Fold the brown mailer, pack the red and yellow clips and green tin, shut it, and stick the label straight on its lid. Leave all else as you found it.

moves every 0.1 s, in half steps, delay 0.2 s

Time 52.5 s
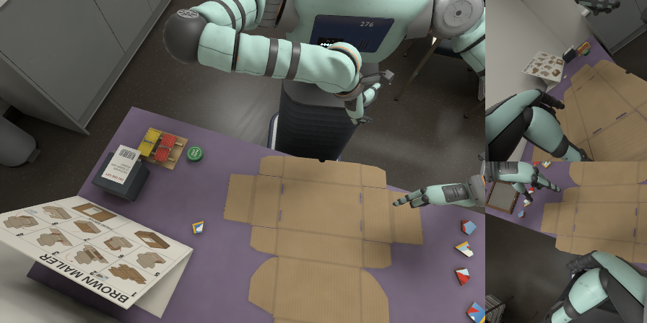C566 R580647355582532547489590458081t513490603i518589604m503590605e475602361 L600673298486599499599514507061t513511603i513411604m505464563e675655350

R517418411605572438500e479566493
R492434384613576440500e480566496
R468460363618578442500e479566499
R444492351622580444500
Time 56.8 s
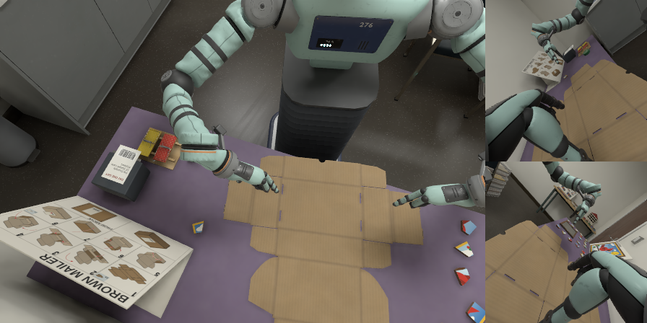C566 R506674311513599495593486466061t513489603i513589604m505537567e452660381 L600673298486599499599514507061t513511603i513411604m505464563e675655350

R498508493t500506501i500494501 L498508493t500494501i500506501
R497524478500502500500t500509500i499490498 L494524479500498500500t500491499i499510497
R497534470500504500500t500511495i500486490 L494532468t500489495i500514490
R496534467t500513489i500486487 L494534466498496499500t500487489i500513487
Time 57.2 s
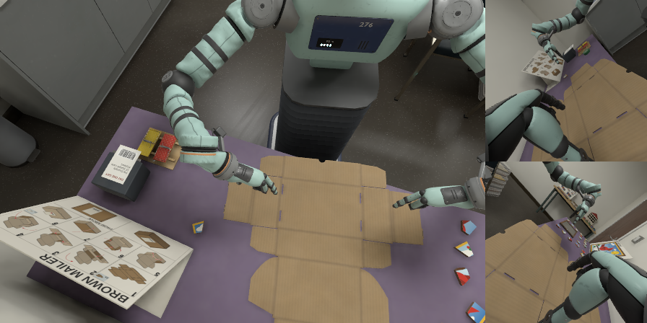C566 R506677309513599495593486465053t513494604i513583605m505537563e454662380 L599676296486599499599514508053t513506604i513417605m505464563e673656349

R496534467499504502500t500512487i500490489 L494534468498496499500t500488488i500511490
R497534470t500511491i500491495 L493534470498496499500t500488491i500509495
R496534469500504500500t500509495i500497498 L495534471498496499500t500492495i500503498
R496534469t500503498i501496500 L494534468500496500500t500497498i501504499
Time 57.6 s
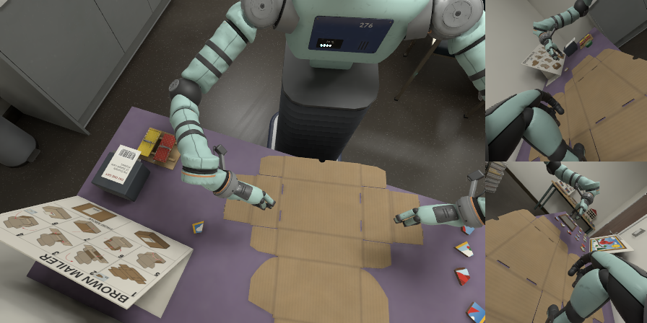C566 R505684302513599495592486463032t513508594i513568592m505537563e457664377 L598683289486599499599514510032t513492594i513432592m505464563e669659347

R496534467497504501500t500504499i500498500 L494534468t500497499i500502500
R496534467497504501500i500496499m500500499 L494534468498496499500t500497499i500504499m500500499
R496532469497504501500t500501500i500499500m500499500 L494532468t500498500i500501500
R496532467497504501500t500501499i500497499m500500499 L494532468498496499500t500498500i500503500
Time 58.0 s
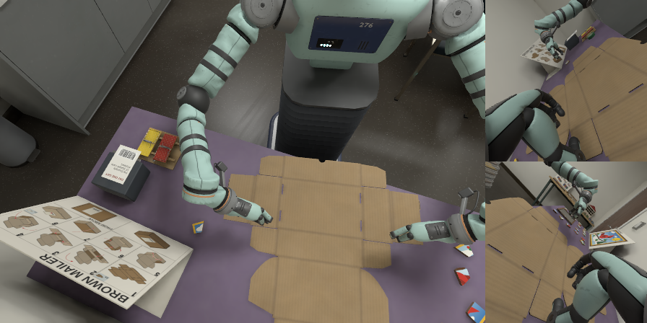C566 R504694293513599495591486461023t513515591i513563591m505537562e464667372 L597693280486599499598514512023t513486590i514437591m505464563e661663344

R497534472500504500500t501505499i501494499m500500497 L494536473498496499500t501495499i501506498m500500498
R499536478t501500500i500499500m500501500 L495538477498496499500t501500500i500499500m500500501
R500538487497502501500t500499501i499503501m500500501 L496538486t500501500m500500501
R499540496i499505501 L499540496
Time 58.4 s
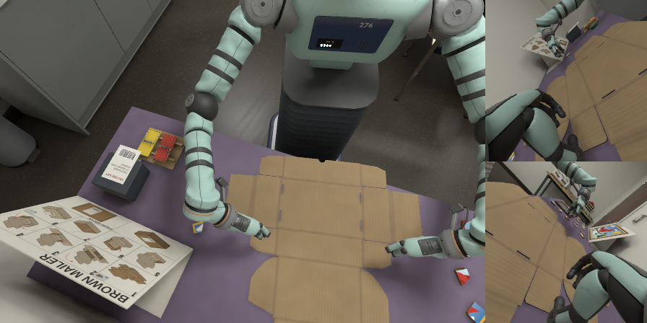C566 R503703286513599495590486459017t514518590i514559590m505537560e470668368 L595702273486599498598514515017t514482590i514441590m505464561e653665342

R500542500 L499542502
R502542501i500501500 L499542502
R501534503 L497534501
R504522501 L497522503
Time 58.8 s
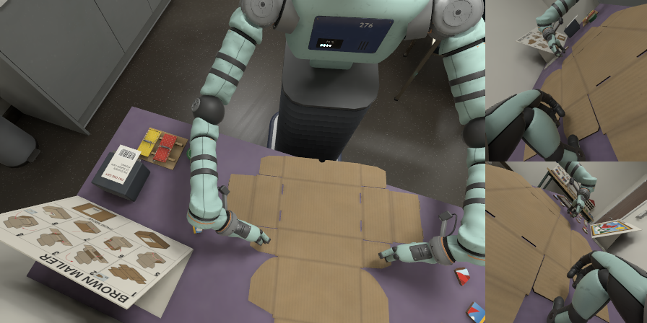C566 R503711285513599494590486458022t513515591i513563592m505537562e473671368 L595711272486599498598514515021t513484590i514437591m505464562e650668342

R503510503 L497510503
L499500504
hold
Rt501500500
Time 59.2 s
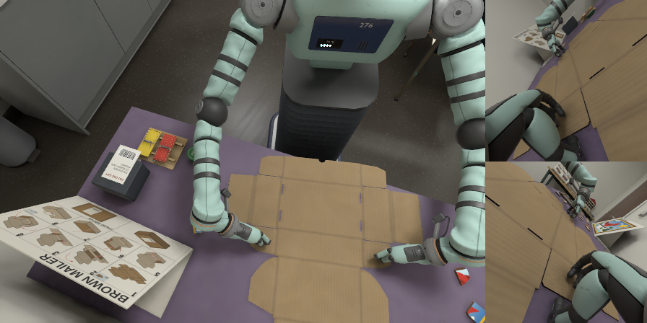C566 R504716285513599494590486458022t513515591i514563592m505537562e475673367 L594716272486599498598514515021t513484590i514437591m505464562e648670343

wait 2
R501498503
L501494504
Rt502500500
L501496503
hold
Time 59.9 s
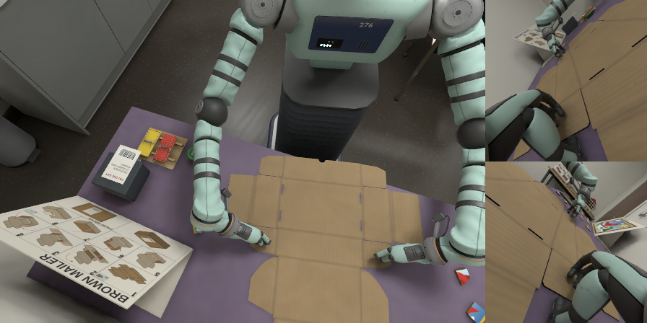C566 R504716285512599494590486458022t513516590i514563592m505537562e475673367 L594715273486599498598514515021t513484590i514437591m505464562e648670343

hold
R501500503 L501500503
R501504503 L501502503
hold
Rt500499501 L499498502
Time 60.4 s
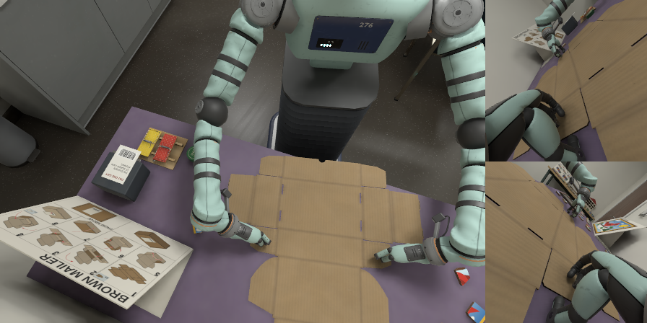C566 R504716285512599494590486458022t514516590i514563592m505537562e475673367 L595716273486599498598514515021t513484590i514437591m505464562e648670343

hold
R501502503t500499502
hold
Rt500499502
Lt501501501
L499500502
hold
Rt500498502
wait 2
R511502499 L489498503
R520500498 L478494503
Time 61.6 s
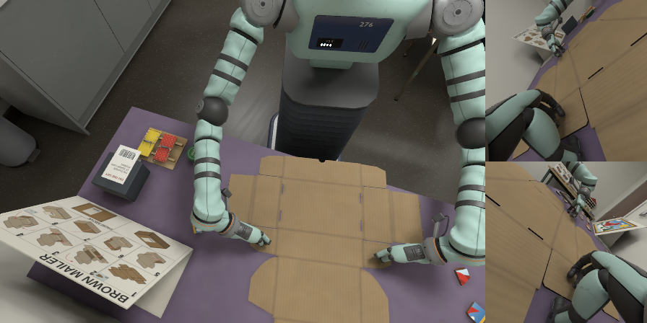C566 R504716285512599494590487458022t514516590i514563592m505537562e476672367 L594716273486599498598514515021t513484590i514437591m505464562e648670343

R517500499 L482496503
R512500502 L491496503
hold
R508500501t501502500 L495496503499500504500t501497499
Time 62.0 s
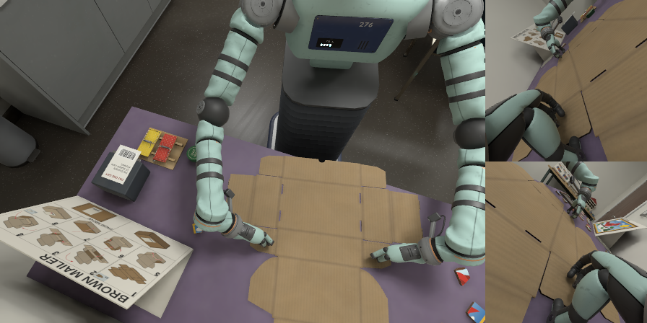C566 R506716285512599494590487458024t513513591i514563592m505537562e476673367 L592716273487599498598513515024t514486592i514437591m505464562e647670342

R506490500497500491500t502503500 L495486503499500510500t501497498
R506478502493500483500t502504499 L497474503499500516500t501496498
R508464503492500480500t503506498 L494464504497500520500
R511456504490500480500t503507497 L490456505495500522500t501495498
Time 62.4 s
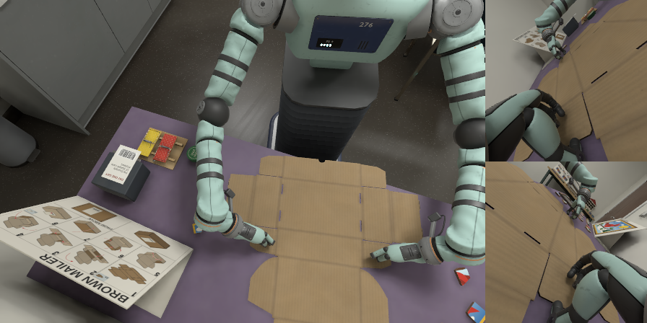C566 R506715284514599494590485458026t512511593i514563592m505537562e476673367 L592715273484599497597517515025t513488592i514437591m505464562e647671343

R518454502491500482500t503508497 L483454507496500518500t502494497
R526456498494502485500t504509497 L477458507499500515500
R533462496496502488500 L470464507499498515500t503494498
R535470497495500490500t504508498 L468470506498498512500
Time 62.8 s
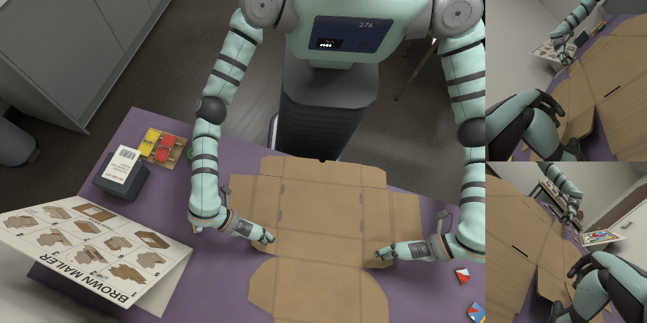C566 R508707284527595487587470460026t512512591i514563592m505537562e474674369 L590706273470595495594530514023t512486590i514437591m505464562e650672344

R526484498496500492500t504506499 L480484504499500508500t503498500
Rt501502500 Lt501500501
Rt498497502 Lt499503502
Rt497496502 L501494504
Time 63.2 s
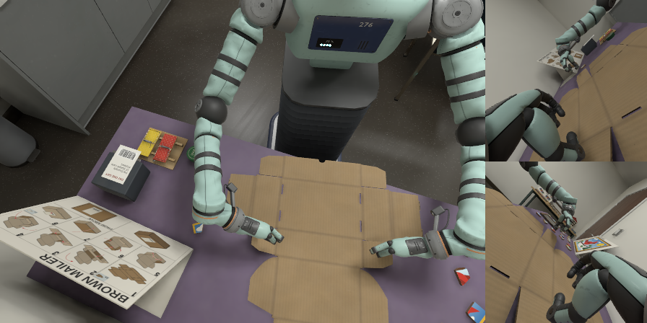C566 R514701283533593484584463460017t517520589i514563592m505537562e475675369 L584700274463593494592538514018t515481588i514437591m505464562e649672344

Rt498496501
Lt499502501
R484504505504500508500 L518506497501500492500
R453516510509500518500 L547520490503500478500
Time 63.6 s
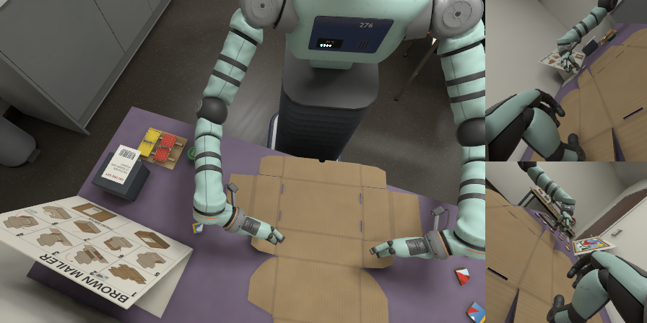C566 R514700283534593484584463460021t514516590i514563592m505537562e475675369 L584700274462593494591538514021t514484590i514437591m505464562e650672344

R446538510511500523500 L556542491503500472500
R464564507510500522500 L537566496503500473500
R482560504508500520500 L518560497503500480500
R495530503506500515500 L506530502503500486500
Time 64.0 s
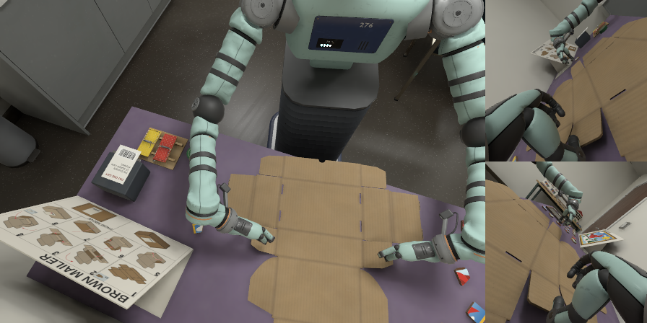C566 R506706285524597490587474459022t514516590i514563592m505537562e473672369 L592706272475597496596525515022t514485591i514437591m505464563e651670343

R501510503503500509500 L501510503501500492500
R503508503 L499510504
R510508501 L490508505i500500501
R523504499 L477502507
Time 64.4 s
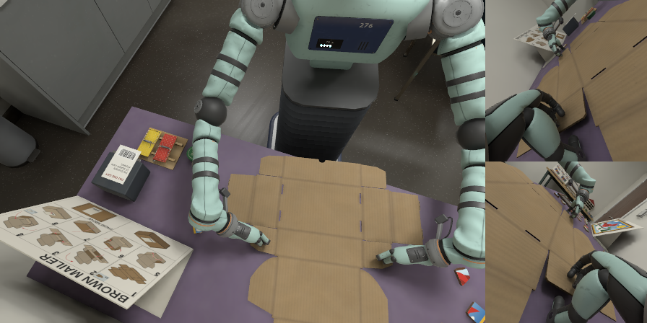C566 R503715285513599494590486458022t514516590i514563591m505537562e475672368 L595715271486599498598514515022t514485591i514437591m505464563e648670342

R523500499 L477500507
R515498501 L488500504
L491500503
Lt502498499
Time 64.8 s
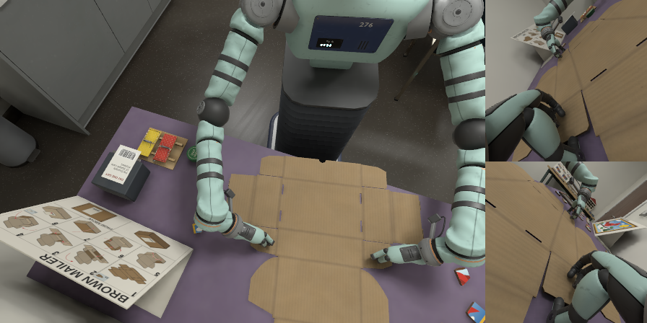C566 R506716285512599494590487458024t513514591i514563591m505537562e477673367 L592716272487599497598514515023t512486591i514437592m505464563e646671342

R508494501497500495500t502503500 L493494502501500504500t502497499
R506482500494500487500t502504500 L493484502498500512500t502496499
R508468501491500482500 L492470504496500518500
R510460501492500480500t502506499 L492460506497500522500t503495498
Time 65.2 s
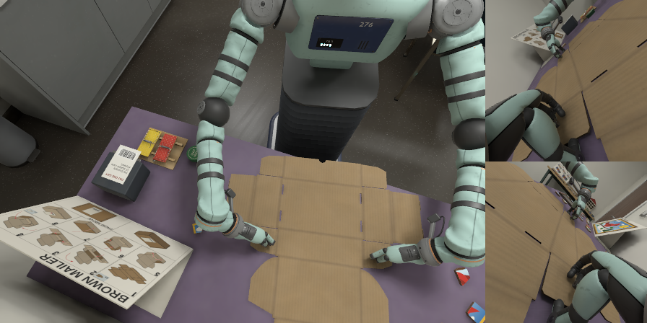C566 R507715284515599493589484458025t513513591i514563591m505537562e476674368 L591715272485599498598516515025t512487591i514437592m505464563e646671342

R516456503491500482500 L487456506497500522500t503494498
R521458501492500485500t502507498 L481458506497500516500
R523460499494500487500 L477460505498500512500
R528462499495500490500 L473460506498500512500
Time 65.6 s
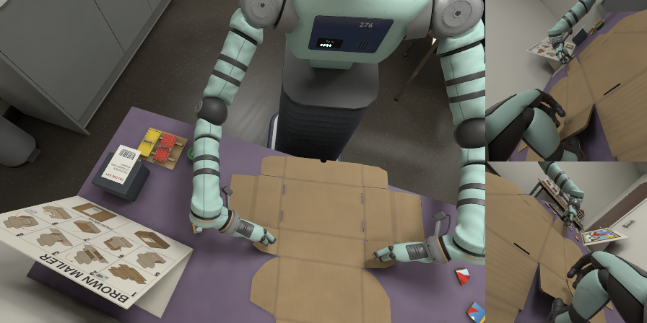C566 R509707284527595487586470460021t514516591i514563591m505537562e475675369 L589707273471595495594530514021t515483590i514437592m505464563e649672344

R521472501496500492500t501501500 L479470506499500510500t500499500
R510484501497500495500t500499500 L492486506t500500501
Lt499501501
Rt499499500 Lt499501501
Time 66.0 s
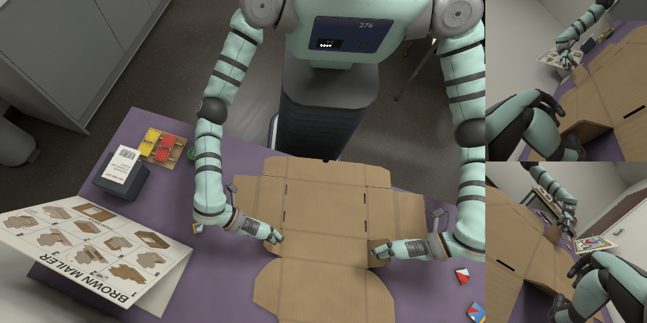C566 R514701283533593484584463461019t515518590i514563591m505537562e475675369 L584701273464593494592537514019t515482589i514437592m505464563e648672344

Rt499499500 L499496502
Lt499501500
R484502505504500508500 L517502499500500494500t499501500
R453514510509500518500t500499501 L550514496503500480500t499501500e513476492
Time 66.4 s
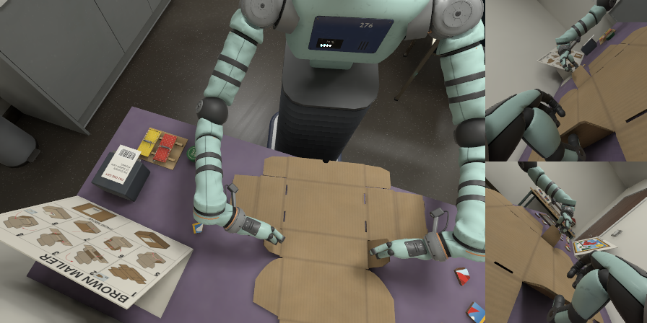C566 R514701283534593484584462461020t514517590i514563591m505537562e475675369 L584701273463593494592537514020t514483591i514437592m505464563e648672344

R446536511511500525500 L556536496504498474500e508476490
R461562508511500525500 L539562496504498474500e486492491
R486560504 L515562501
R508534501500500500500 L491534503500500500500
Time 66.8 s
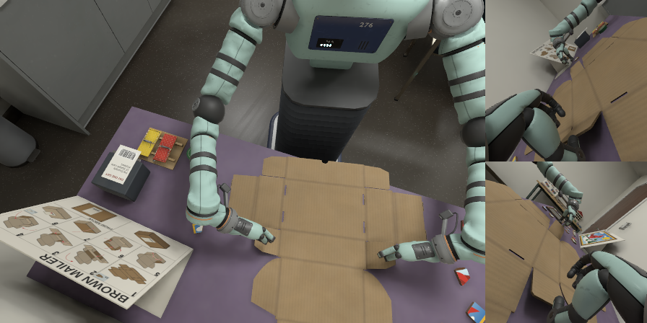C566 R506705285523597489588474459021t514516591i514563591m505537562e473672369 L592705272475597496595526515022t513484591i514437592m505464563e651669343

R526504498493500489500 L475502506497500514500
R539484498488500479500 L463484511494500523500
R538468500487496475500 L463470511495506528500
R532454500489486475500 L470454507497514527500
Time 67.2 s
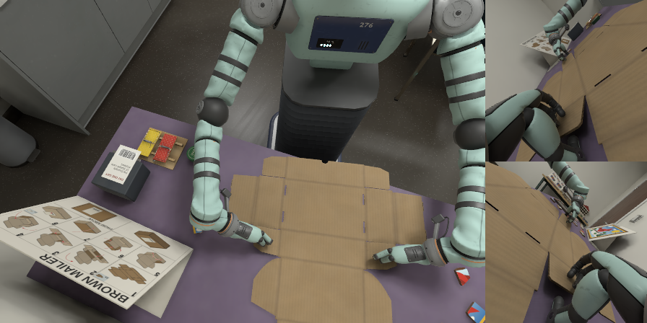C566 R507714284522597490588476459022t514516591i514563591m505537562e476674369 L591714272476597496596524515022t513485591i514437592m505464563e647672344

R530450497493484483500 L468448506498514518500
R542452495t500500499 L460452508
R554462495 L448462510499502502500
R560472497501500498500 L441472512t501500500
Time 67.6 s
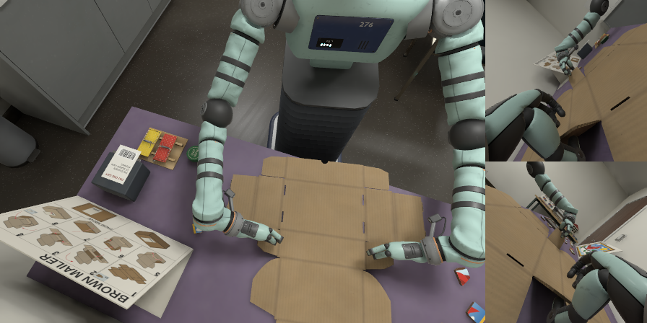C566 R516705283539591485585458469022t514515591i514563591m505537562e479674367 L582705273458591497591542507022t513485591i514437592m505464563e644672343

R561490495 L439490513t501499499
R561510493 L439510511
R554528495 L446528510
R545542498 L454542510
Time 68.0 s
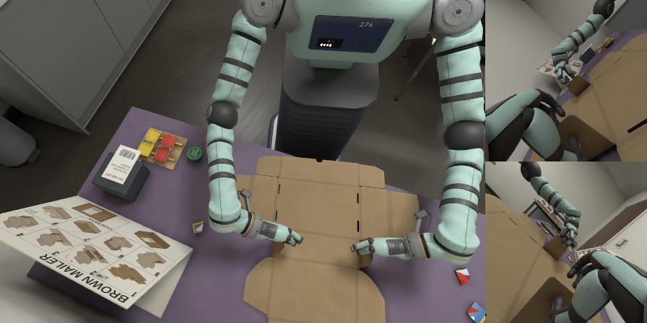C566 R528701282540591486585458469022t514515590i514563591m505537562e483675365 L570701275458591497591542506022t513485591i514437592m505463563e640672342

R532544500 L468546508
R517534499 L484534505
R508520503 L494520504
R501506503 L499508504t500500501
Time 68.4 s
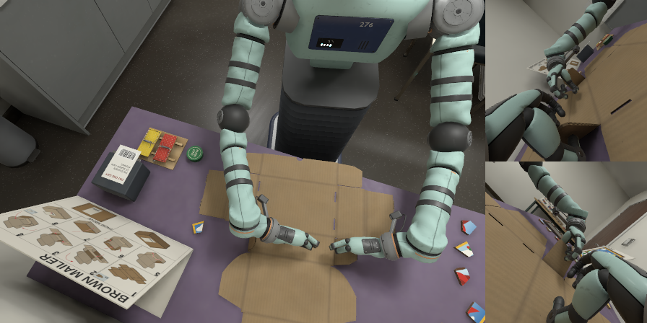C566 R538710280540591486585458469022t514515590i514563591m505537562e492677363 L560710277458591497590542506021t514484590i514437592m505464562e630675342

R494482504 L505482504
R484450505t500500501 L516450501t499500501
R468428508501500504500 L532428498499500497500
R453418514502500507500 L549418499501500492500e549464485
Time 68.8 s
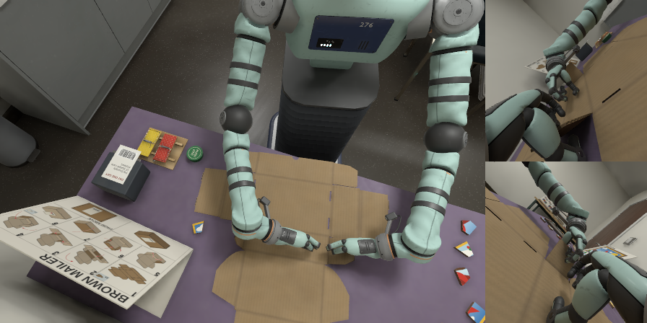C566 R538711280540591486585458469022t514515590i514563591m505537562e492677363 L560711277458591497590542506021t514484591i514437592m505464562e631675343

R446422522503500509500 L559422507502500488500
R445432532504500512500 L562432516502500488500
R453452552505502510500 L559452537502500488500
R466482577505502510500 L554482564502498488500
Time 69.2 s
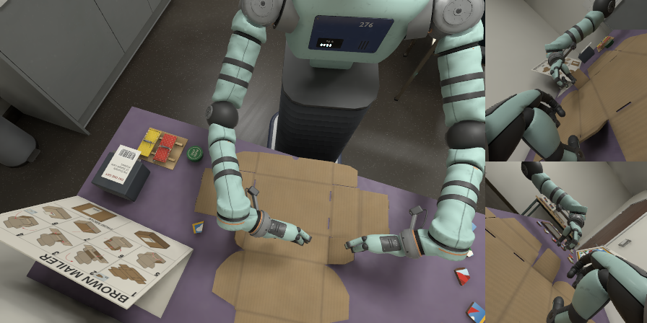C566 R528695283535593487587463468022t514515591i514563591m505537562e481673365 L570695276463593497593537507021t513484591i514437592m505464562e642669341

R475502595505504510500 L550502584501496490500
R477508600507504511500 L550508590503496491500
R477510602507504511500 L550510590504496489500
R477512602508504509500 L550512590504496489500
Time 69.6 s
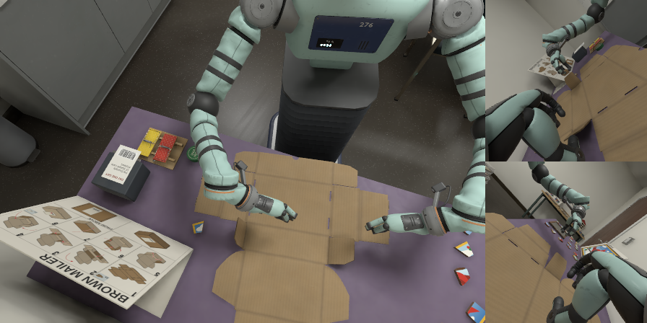C566 R520690298526596488589472464022t514515591i514563591m505537562e467675376 L583690289472596496596528509021t513484591i514437592m505464562e660669347

R477512600508502509500 L550512590504496489500
R478514598507504511500 L549514588504496489500
R482524587506504508500 L543524580503498491500
R487540571504500506500 L533540566503498492500
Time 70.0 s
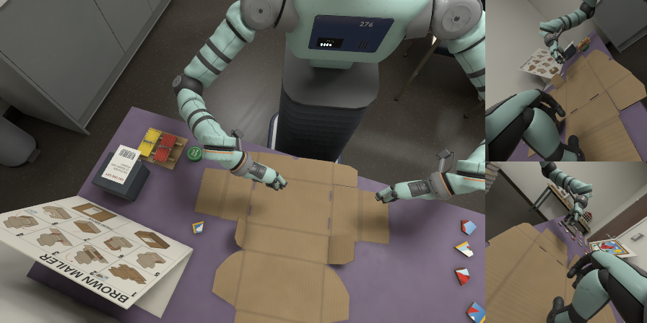C566 R514693320518598492590481460022t514515591i514563591m505537562e454676393 L594693309481598496597520513021t513484591i514437592m505464562e677668360

R492558556 L523556550
R496570543502500501500 L516570541
R499556529e515534539 L510556528
R499524515 L504524514
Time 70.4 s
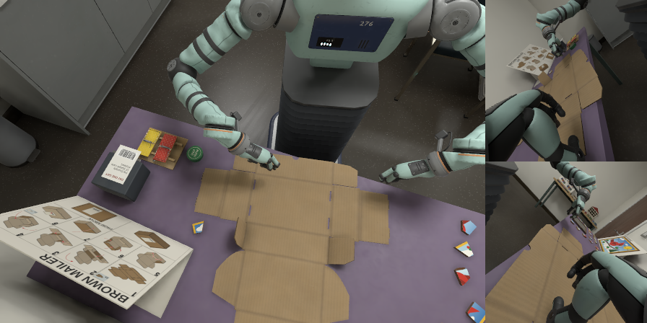C566 R511704338513599494590486458022t514515591i514563591m505537562e450679412 L602704325486599497598514515021t513484591i514437592m505464562e687671375

hold
hold
hold
hold
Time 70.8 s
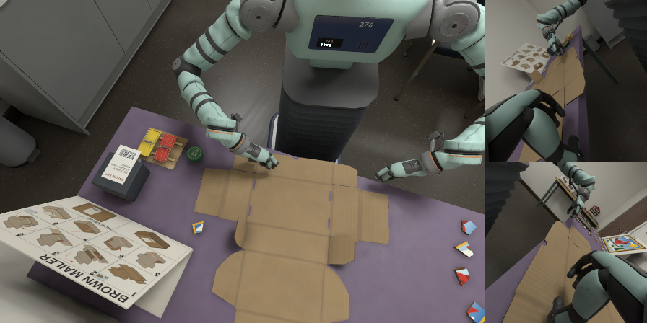C566 R511710341513599494590486458022t514515591i514563591m505537562e451682414 L603710327486599497598514515021t513484591i514437592m505464562e687673377

B500499500
B500490497
B499476492
B498464488
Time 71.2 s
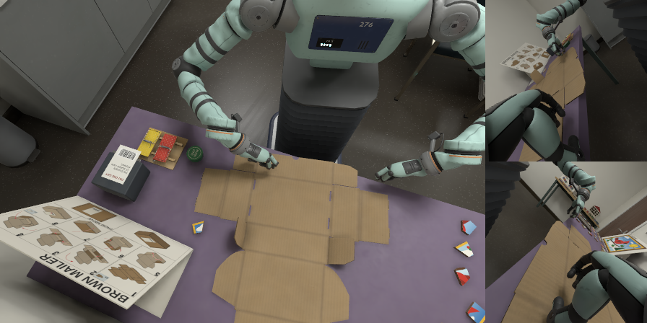C566 R511709341512599494590486458022t514515591i514563591m505537562e451682414 L603710327486599497598514515021t513484591i514437592m505464562e687672377

B497462487
R492500504 B498469490
B499484495
L518502497
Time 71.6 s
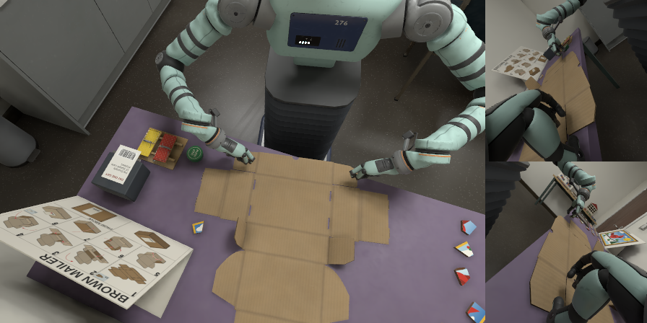C566 R489710347513599494588485455022t514515591i514563591m505537562e434682423 L580709330487599498598513511021t513484591i514437592m505464562e668672376

L520504496501500503500
hold
L492494504
hold
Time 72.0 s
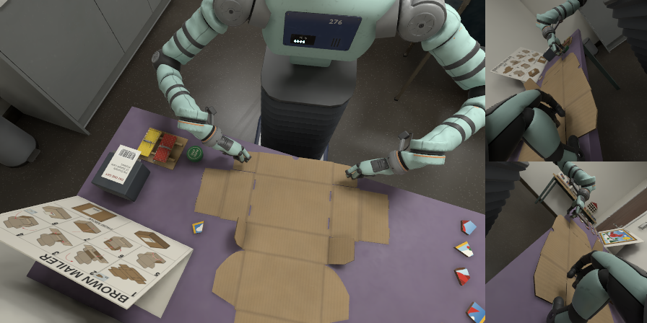C566 R491709346512599494588487454022t514515591i514563591m505537562e433682422 L583710329486599498598514511021t513484591i514437592m505464562e667672376

hold
hold
hold
R528490467500498500500 L496480463499502510500
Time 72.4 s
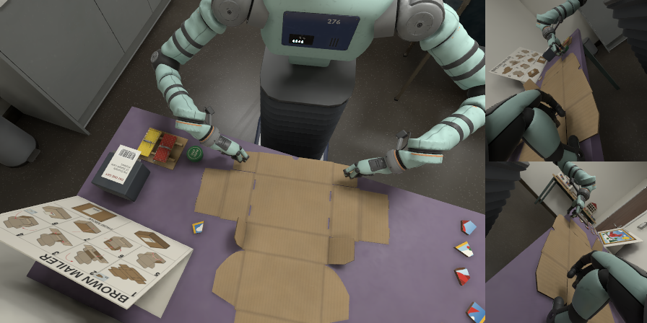C566 R490710347513599494588486454022t514515591i514563591m505537562e433682423 L581710330486599498598514511021t513484591i514437592m505464562e667672376

R549484434500496500500 L487462426497506520500
R555484423500494500500 L483458412499506523500
R557482422 L483458412499506523500
R559480425497496501500e549502409 L484458415497506522500
